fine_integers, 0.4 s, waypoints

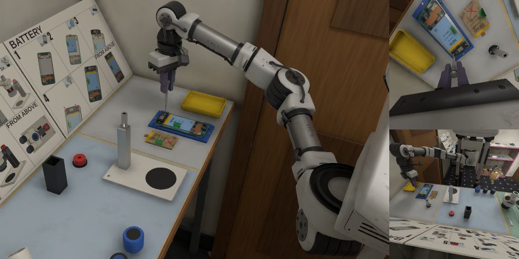R 794 -281 973, 0 0 -100, 29 96 0, 14. Base. Camera 281 562 1577, 34 -72 -61, -86 -50 10
79449,-28075,97347,4555,31058,-12,1377,0,0,0

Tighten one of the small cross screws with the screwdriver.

79472,-28082,96216,6191,30775,-23,0,0,-3,-1
